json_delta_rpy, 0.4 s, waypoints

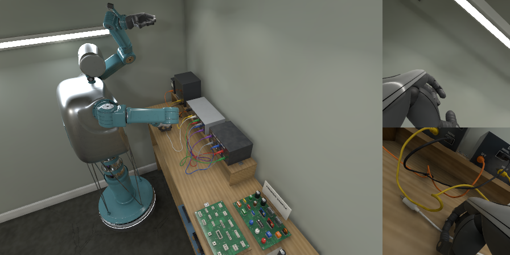R 421 -68 815, 7 19 -98, 95 -32 1, 0, tips 18 38 106, 20 51 108, 6 44 65. L 389 -146 1545, 15 -97 -17, -98 -13 -13, 18, tips 17 -24 107, 17 -70 108, 7 -43 74. Base. Camera -25 -1127 1743, 42 66 -62, 83 -56 -4

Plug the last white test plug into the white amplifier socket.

{"right": {"position": {"x": -14.0, "y": -44.3, "z": 9.0}, "rotation": {"roll": 0.1, "pitch": 0.3, "yaw": 1.3}, "thumb": {"thumb_x": 0.5, "thumb_y": 6.5, "thumb_z": -2.8}, "index": {"index_x": 0.5, "index_y": -6.5, "index_z": -3.8}, "middle": {"middle_x": 0.0, "middle_y": 1.0, "middle_z": -2.5}}, "left": {"position": {"x": 0.1, "y": -0.3, "z": 0.0}, "thumb": {"thumb_x": 0.0, "thumb_y": 0.1, "thumb_z": 0.0}, "index": {"index_x": -0.1, "index_y": -0.2, "index_z": 0.0}, "middle": {"middle_x": 0.0, "middle_y": -0.4, "middle_z": -0.5}}, "base": {"forward": 0.1, "left": 0.0, "turn_left": 0.0}}
